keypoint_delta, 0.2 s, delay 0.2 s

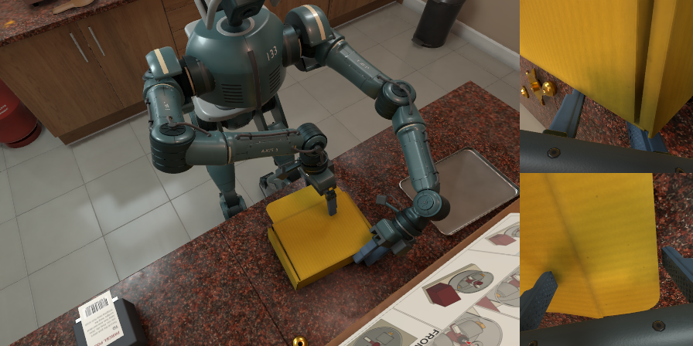R 130 762 418, 20 96 -18, -41 25 88, 110. L 227 796 253, -63 70 -35, 72 69 8, 40. Base. Camera 849, -4 84 55, 100 5 0

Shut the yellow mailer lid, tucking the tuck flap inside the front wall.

R503493492510482482509505484 L499500503502503501496497500 B500500500
